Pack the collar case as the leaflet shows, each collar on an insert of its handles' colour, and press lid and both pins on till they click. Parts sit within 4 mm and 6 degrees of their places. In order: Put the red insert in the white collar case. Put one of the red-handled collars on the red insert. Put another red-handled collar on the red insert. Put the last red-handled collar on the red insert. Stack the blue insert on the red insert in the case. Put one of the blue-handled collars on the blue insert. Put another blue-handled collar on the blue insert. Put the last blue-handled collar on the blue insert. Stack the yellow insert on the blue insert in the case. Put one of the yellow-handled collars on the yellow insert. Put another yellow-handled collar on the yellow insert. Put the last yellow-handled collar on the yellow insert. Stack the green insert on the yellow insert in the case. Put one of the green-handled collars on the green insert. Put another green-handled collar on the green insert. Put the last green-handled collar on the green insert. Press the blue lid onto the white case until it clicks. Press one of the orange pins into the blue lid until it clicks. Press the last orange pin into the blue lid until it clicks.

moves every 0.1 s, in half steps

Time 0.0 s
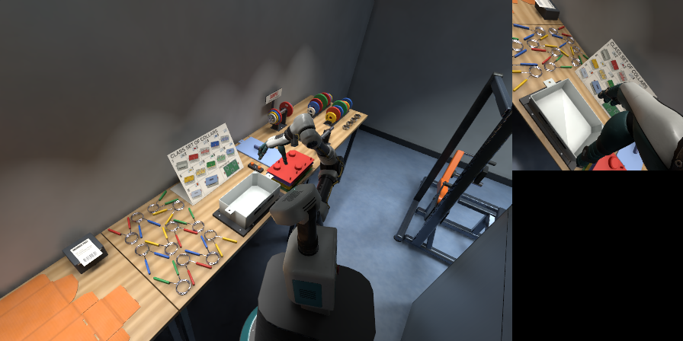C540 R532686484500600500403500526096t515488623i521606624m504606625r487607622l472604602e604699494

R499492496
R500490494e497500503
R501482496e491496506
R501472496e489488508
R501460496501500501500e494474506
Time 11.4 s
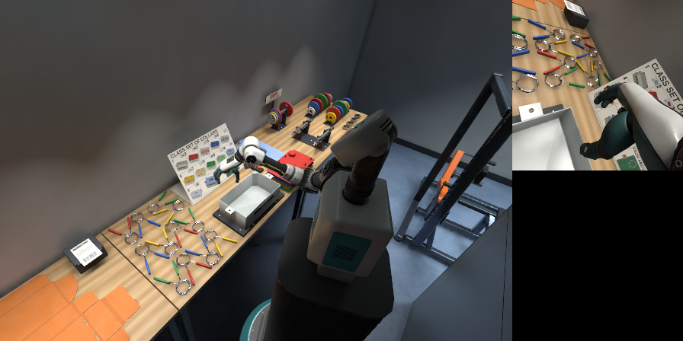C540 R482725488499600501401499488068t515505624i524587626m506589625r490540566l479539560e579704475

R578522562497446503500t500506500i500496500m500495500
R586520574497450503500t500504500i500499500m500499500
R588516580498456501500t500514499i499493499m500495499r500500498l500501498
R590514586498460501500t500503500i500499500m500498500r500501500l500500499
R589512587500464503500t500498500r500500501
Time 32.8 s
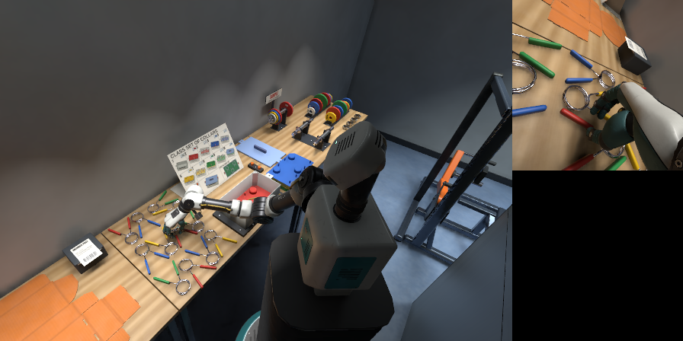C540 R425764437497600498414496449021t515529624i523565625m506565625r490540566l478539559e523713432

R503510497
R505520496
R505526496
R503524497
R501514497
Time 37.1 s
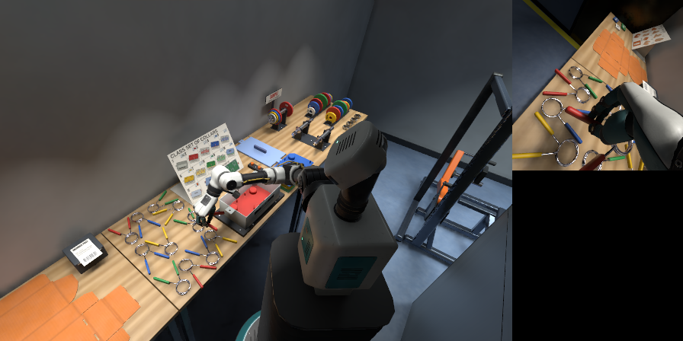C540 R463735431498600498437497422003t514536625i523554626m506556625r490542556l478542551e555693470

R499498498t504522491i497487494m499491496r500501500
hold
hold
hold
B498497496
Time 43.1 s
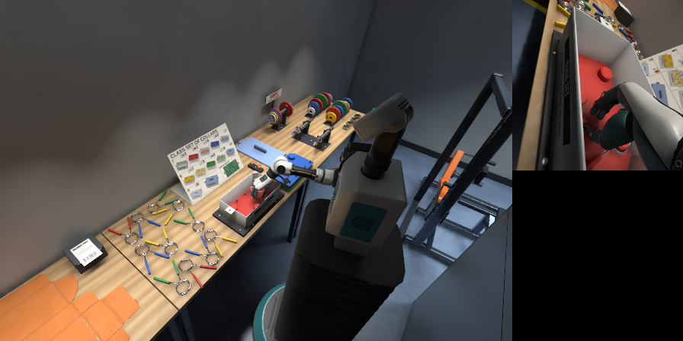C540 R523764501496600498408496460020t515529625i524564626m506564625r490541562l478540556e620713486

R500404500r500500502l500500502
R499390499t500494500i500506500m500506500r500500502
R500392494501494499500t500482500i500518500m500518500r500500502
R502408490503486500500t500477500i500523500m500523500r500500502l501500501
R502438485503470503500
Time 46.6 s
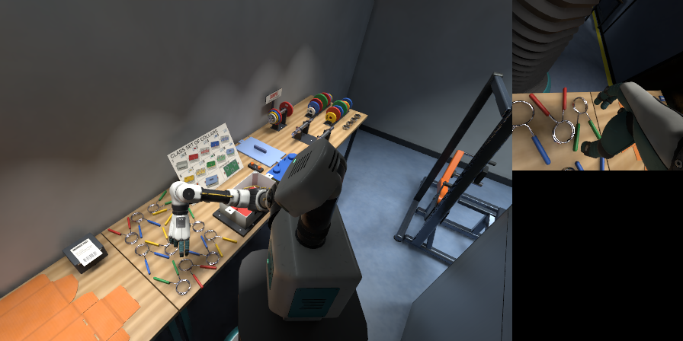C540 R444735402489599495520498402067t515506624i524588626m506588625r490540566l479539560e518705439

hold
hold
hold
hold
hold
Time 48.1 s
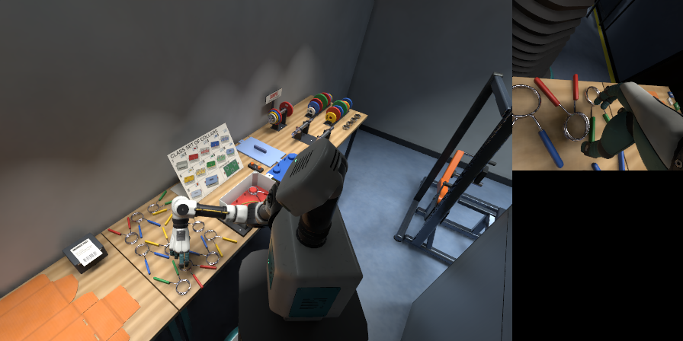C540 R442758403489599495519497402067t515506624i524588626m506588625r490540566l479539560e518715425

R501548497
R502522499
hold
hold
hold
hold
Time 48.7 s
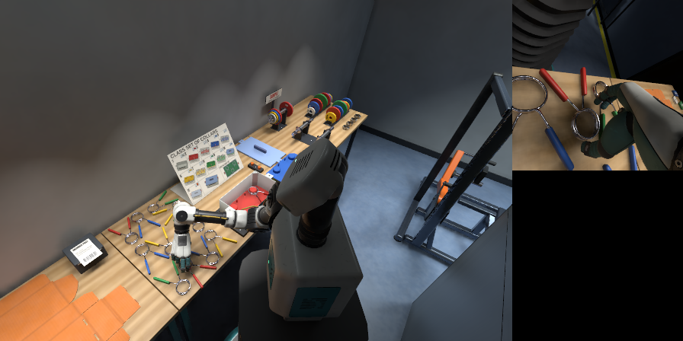C540 R442765403489599496519498402067t515506624i524588626m506588625r490540566l479539560e518717422

R499502498
R498510496
R498520496
R500526496500498500500
R501522497
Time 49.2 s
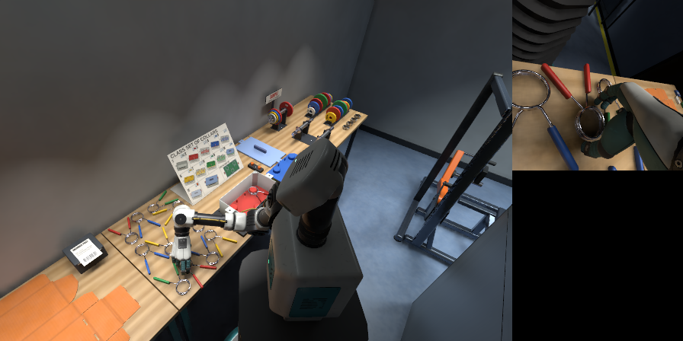C540 R442770403489599495520498402067t515506624i524588626m506588625r490540566l479539560e517718420

R499514498
R499506498
hold
hold
Rt500506500i500495500m500494500
Rt500512500i500489500m500488500
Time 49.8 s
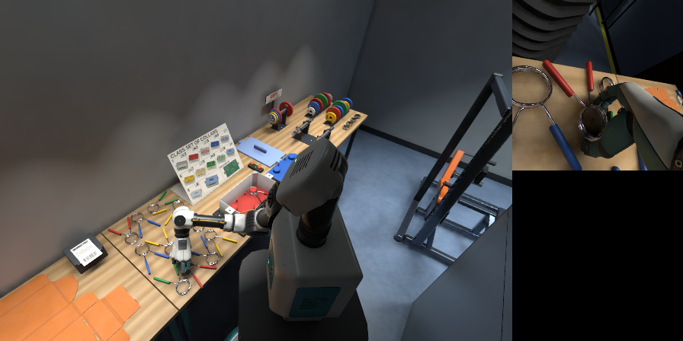C540 R442771403489599495520498402061t515508624i524585626m506585625r490540566l479539560e517718419

Rt500512500i500489500m500488500
Rt500499500m500501500
Rt501511499i500498499m500496498r500500499l500500499
Rt502524497i499493499m500491498r500500497l501500497
Rt503534493i499489498m500486496
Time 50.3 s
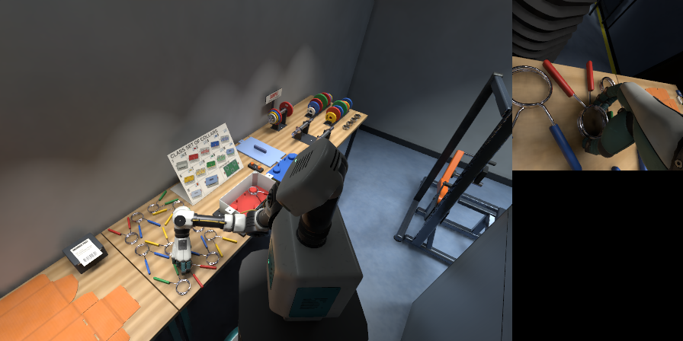C540 R442771403489599496520498402054t515512624i524581625m506581625r490540564l479539558e517718419

Rt502531494i498487499m500486497r500500497l501501497
Rt502531493i498483498m500483496r500500497l501501497
hold
Rr500500497l500500498
Rr500501497l500500498
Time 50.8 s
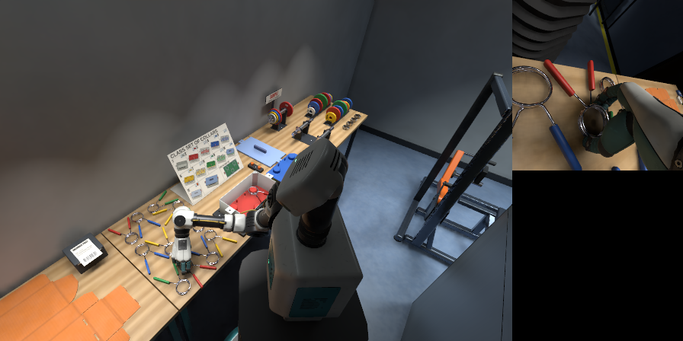C540 R442771403489599496520498402053t515513624i524581625m506581625r490540560l479540554e517718419

R501492497
R501482497r500501498l500501498
R502460499
R502432499
R502404499r500501499l500501499
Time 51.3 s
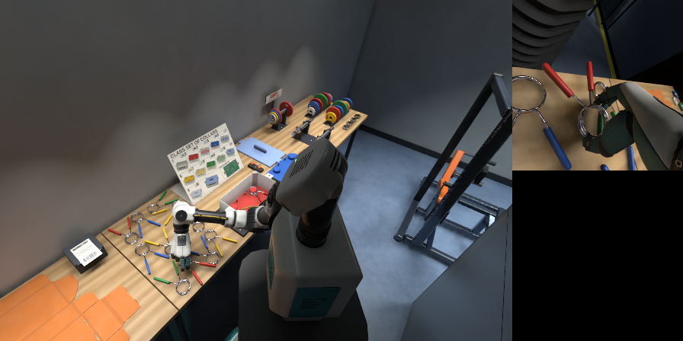C540 R442761403488599496520498402053t515513624i524581625m506580625r490541557l479541552e518717422

R501384497
R502380506
R503388518r499501499
R508416546
R514454581498502501500
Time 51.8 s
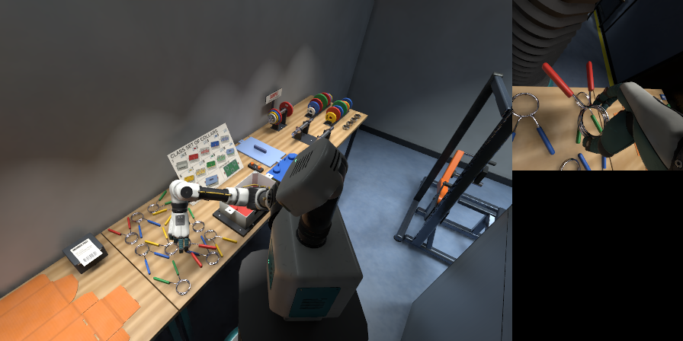C540 R443737407488599496520498402052t515513624i524581625m506580625r490542556l478541551e517704440

R516482608
R518494622
R516496608
R513496583
R507496549
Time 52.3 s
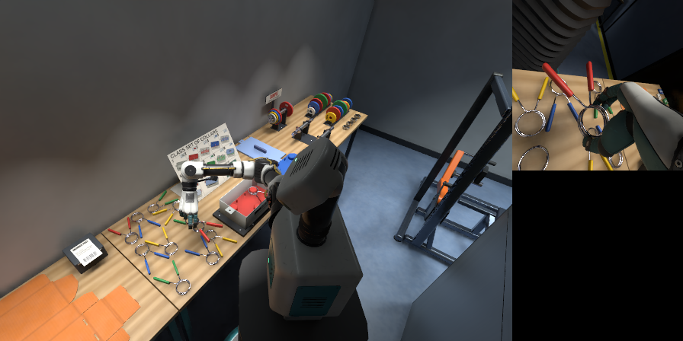C540 R447735436488599495519497402052t515513624i524581625m506580625r490542556l478542551e523682458

hold
R503496501
R501496497
hold
hold
B498497498
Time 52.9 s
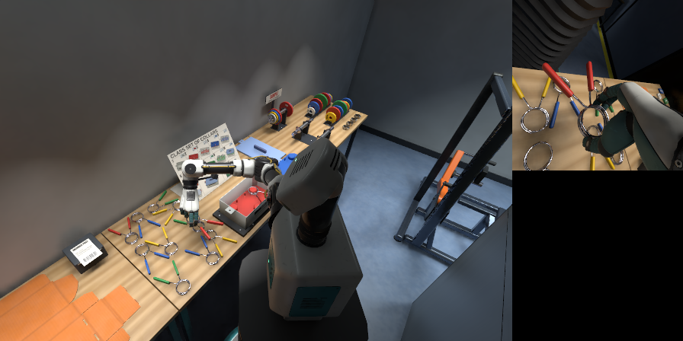C540 R447735437488599495519498402052t515513624i524581625m506580625r490542556l478542551e523680459

B495491494
B491485489
B487479485
B484475482
B482471480
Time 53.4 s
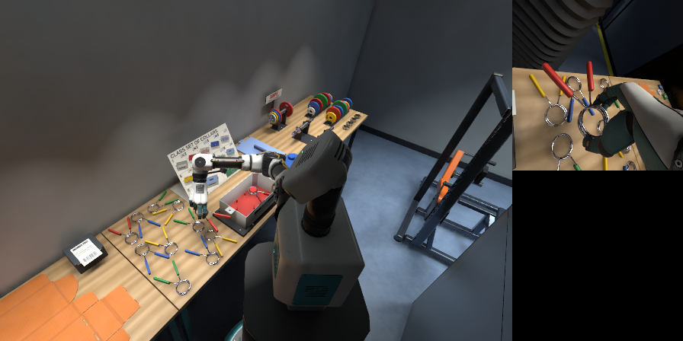C540 R457735450488599496515498401052t515513624i524581625m506580625r490542556l478542551e534680468

B480469478
B480469478
B480469478
B481470479
B483473481
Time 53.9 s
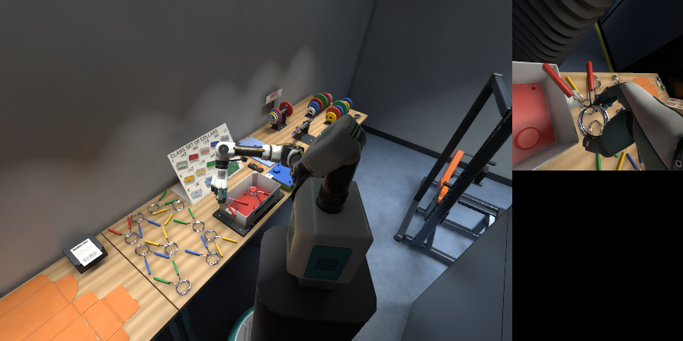C540 R476735474487599497506498400052t515513624i524581625m506580625r490542556l478542551e555680485

B486477484
B490483488
B493489491
B496495496
hold
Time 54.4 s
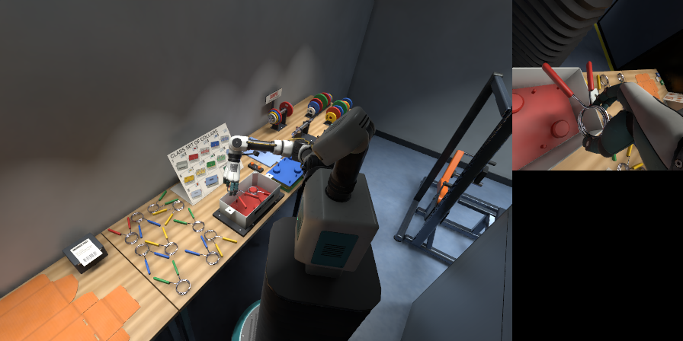C540 R487735485487599497502498400052t515513624i524581625m506580625r490542556l478542551e566680493

hold
hold
hold
hold
hold
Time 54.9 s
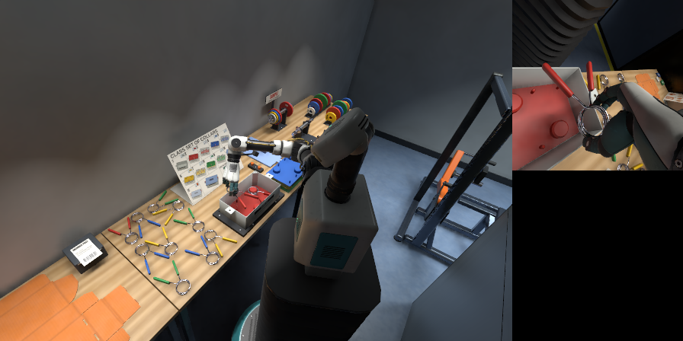C540 R487735484487599497502498400052t515513624i524581625m506580625r490542556l478542551e565680493

hold
hold
R503510498
R504526500
R504554500499502498500
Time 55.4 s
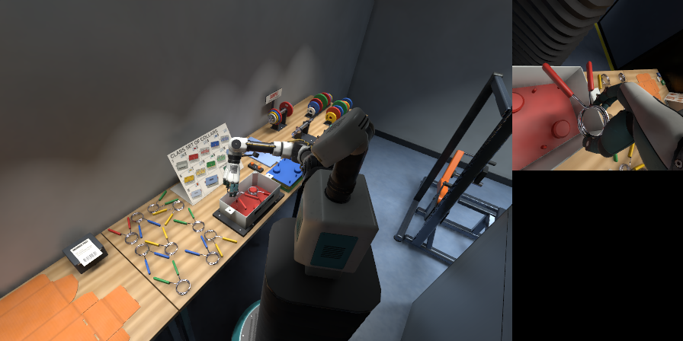C540 R487738484487599497503498400052t515513624i524581625m506580625r490542556l478542551e566682492

R504576500
R503588498
R501588497502500499500
R499576498
R501562497
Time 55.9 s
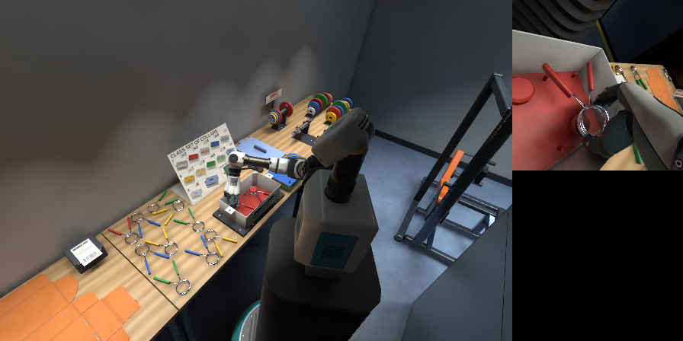C540 R488758485488599497502497400052t515513624i524581625m506580625r490542556l478542551e562698481

R501546497
R501534497
R501524497
R502514499
R501506497
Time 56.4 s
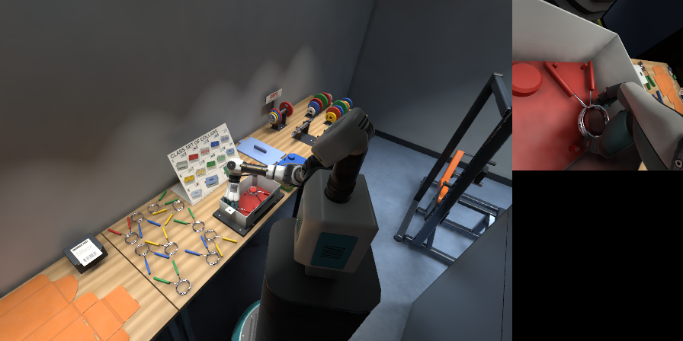C540 R488769485488599497502497400052t515513624i524581625m506580625r490542556l478542551e559703476

hold
hold
Rt502524496i499488499m500488498
R502498499501500502500t500508499i499496499m500496499
Rt500499500i500501500m500501500
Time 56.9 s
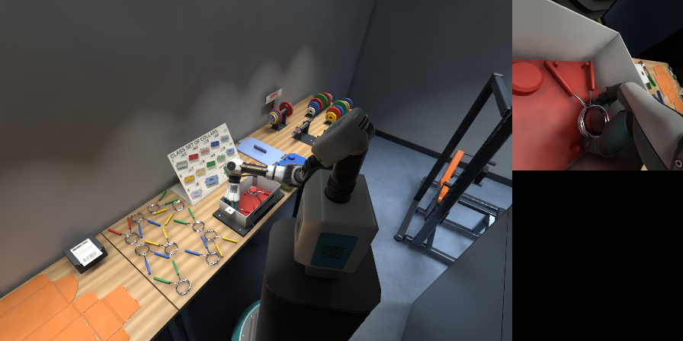C540 R488769485488599498502498400053t515512624i524581625m506581626r490542556l478542551e559703476

Rt500497500i500503500m500503500
Rt500495500i500505500m500505500
R502494499t500494500i500507500m500506500r500500503l500499501
R502484499t500496500i500503500m500505499r500499504l501498505
R501468497t500499500m500501500r500498507l500499504
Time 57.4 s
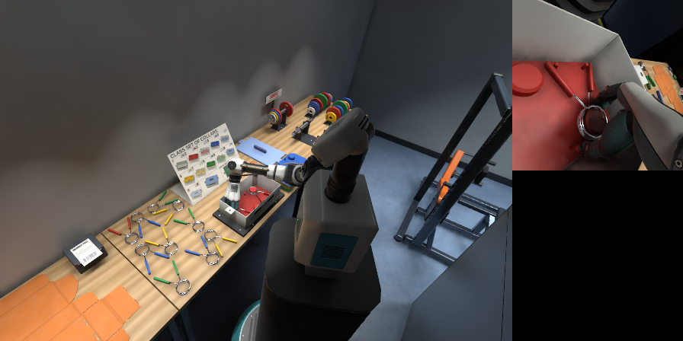C540 R488768485488599498502498400067t515506624i524588625m506588625r490541559l478540554e559703477

R500438496m500499500l500499503
R501410497r500500503l500500502
R502384499t500501500m500499500r500500502
R502374499r500500502l501500502
R502392496r500500502
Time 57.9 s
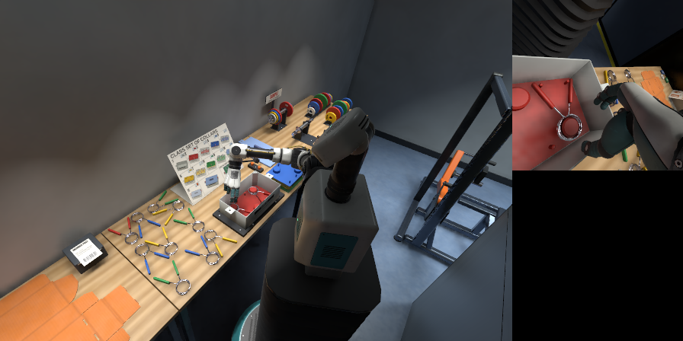C540 R488743485487599499502499400065t515507624i524587625m506587625r490540565l478540558e566687489

R500420496l500500502
R500456496
Rl500500501
hold
hold
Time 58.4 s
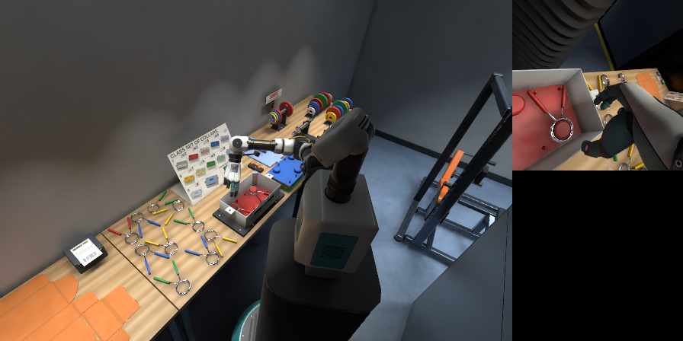C540 R488735484487599498502498400065t515507624i524587625m506587625r490541566l478539559e567678494

hold
hold
B505503505
B513508514
B522513524
B530517532
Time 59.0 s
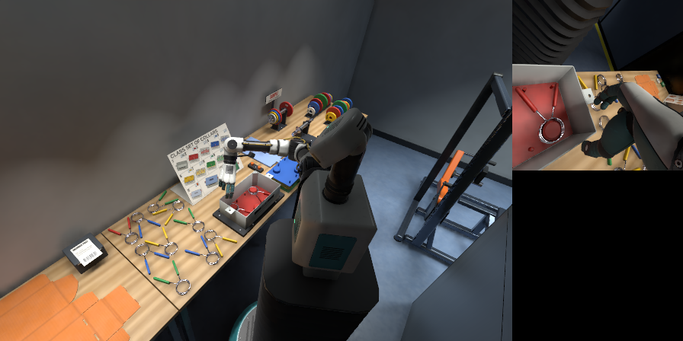C540 R483735481487599497504498400065t515507624i524587625m506587625r490541566l478539559e557678491

B537522539
B541525544
B545528548
R502496499 B545528548
B543526547
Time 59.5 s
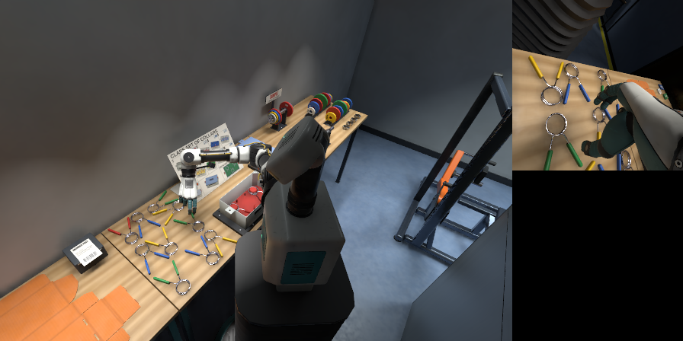C540 R438735452488599495522498402065t515507624i524587625m506587625r490541566l478539559e514678477

B540524544
B535521538
B529518531
B520512522
B512507512
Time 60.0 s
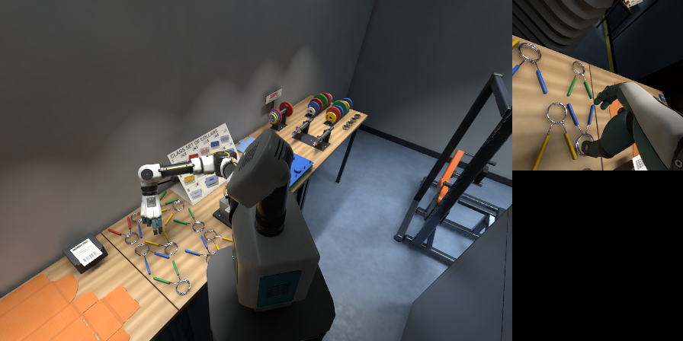C540 R411735427489599494534498406065t515507624i524587625m506587625r490541566l478539559e482677462

hold
hold
hold
hold
hold
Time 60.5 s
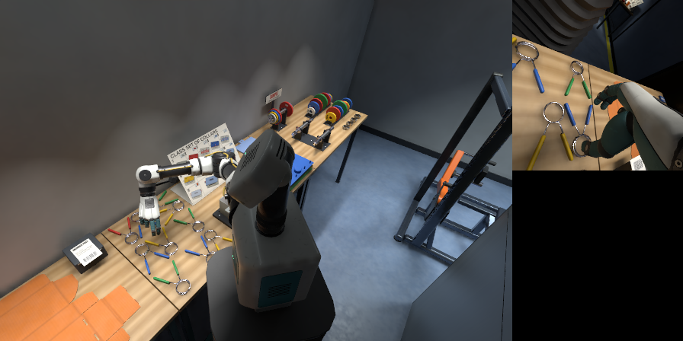C540 R409735425489599494535498406065t515507624i524587625m506587625r490541566l478539559e480678460

hold
hold
hold
hold
R489496506500512500500t500511500i500489500m500489500
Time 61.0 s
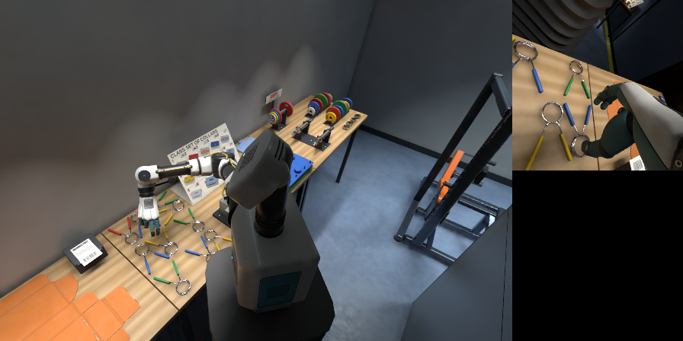C540 R409735425489599494535498406065t515507624i524587625m506587625r490541566l478539559e480678460

R472496514500526500500t500512500i500488500m500488500
R454496524500544500500t500511500i499488500m500488500
R439498532500558498500t500510500i499488500m500487500
R432498537500566498500t500509500i500489500m500492500
R430498538500566498500t500509500i500495500m500494500
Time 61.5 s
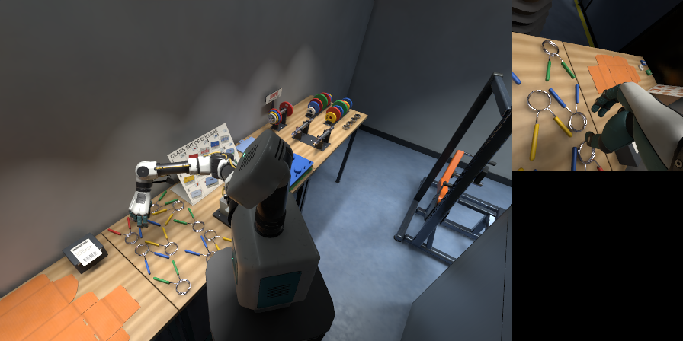C540 R397735432489599498495497400030t515523625i524568626m506568626r490541566l478539559e479678459

R431496540500566500500t500504500i500497500m500497500
R431496540500568500500t501500500m500499500
R429496540500568500500t501506498i500495499m500495498r500500499l501500500
R430496538500568500500t500501500i500499500m500499500r500500501
R428498538500568500500t500507499i500497499m500497499r500500499
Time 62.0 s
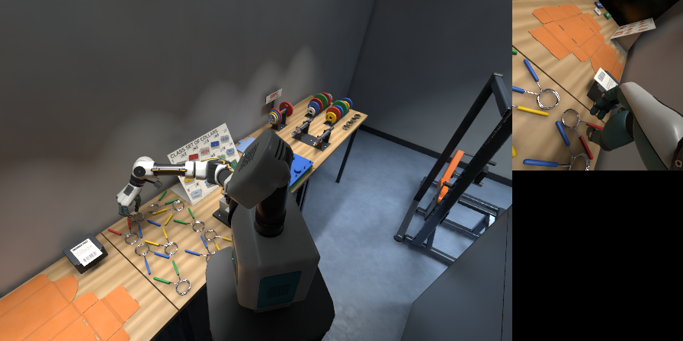C540 R381735442491600502445497416019t516529624i524564625m506564625r490541565l479540559e475684455

R430500538500566502500t499499501i500502501m500502501r500500501
R439510532500558502500i500501500m500501500
R451528527500548502500
R471556517500530500500
R489582505502514500500t500499500
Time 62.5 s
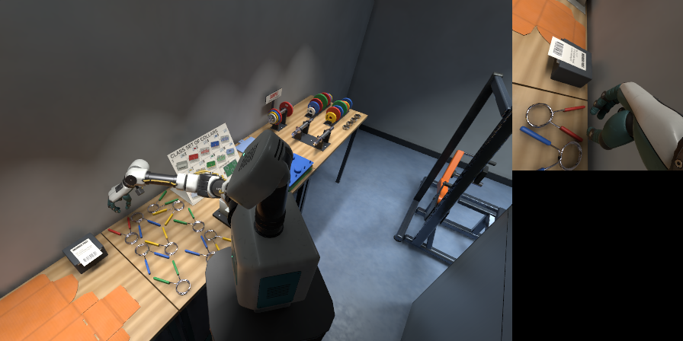C540 R365741451493600505411496454020t515529625i524564625m506565625r490540566l479539559e466694444

R498598498
R502598498502500502500
R503578497
R503554497
R502524498
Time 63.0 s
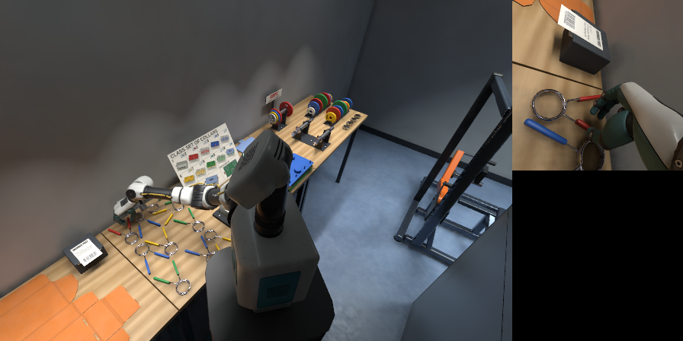C540 R364762451494600506410497456021t515529625i524564625m506565625r490540566l479539559e462700434

hold
hold
hold
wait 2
R504494499
hold
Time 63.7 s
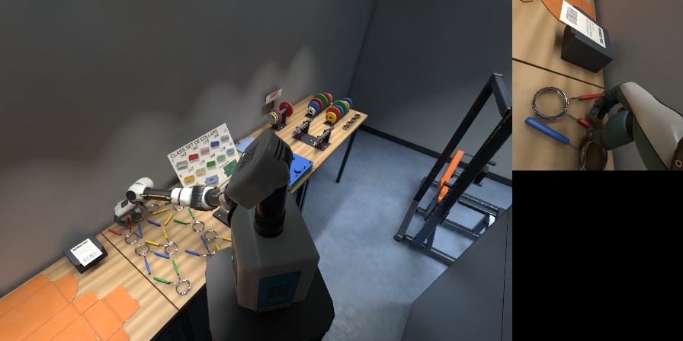C540 R364765451493600506410497456021t515529625i524564625m506565625r490540566l479539559e461700433

hold
hold
R503502497
R503508497
R503518497
R502524498
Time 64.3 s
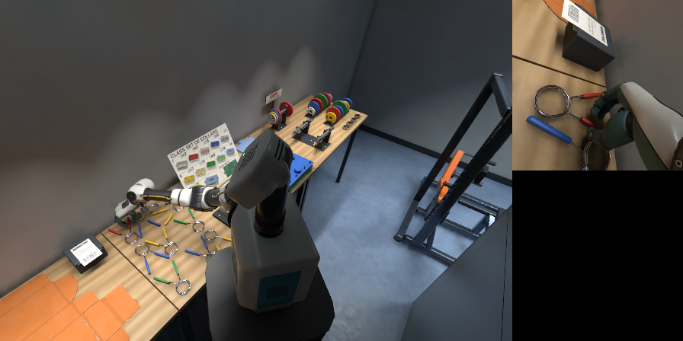C540 R365767451493600506410497456021t515529625i524564625m506565625r490540566l479539559e461700432

R501522496
R503514495
R503504497
hold
hold
Rt500506500i500496500m500495500
